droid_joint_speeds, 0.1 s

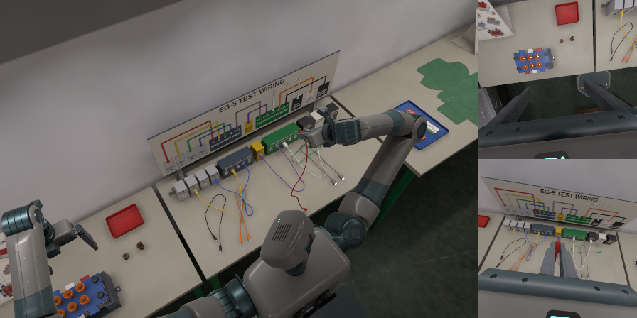R joints 132 66 -68 138 107 -105 74, 414 -319 554, 67 -1 -74, -1 -100 0, 10. L joints 0 125 18 91 126 -104 11, 427 550 543, 0 0 -100, 0 -100 0, 128. Torso joints 786. Base. Camera -138 263 1513, 50 -28 -82, -53 -85 -4

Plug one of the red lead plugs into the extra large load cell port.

[-0.27, -0.50, -0.23, -0.20, -0.37, 0.11, 0.22, 1.00, -0.01, 0.00, 0.00, -0.01, 0.00, 0.00, 0.00, 0.00, 0.000, 0.000, 0.000, 0.00]
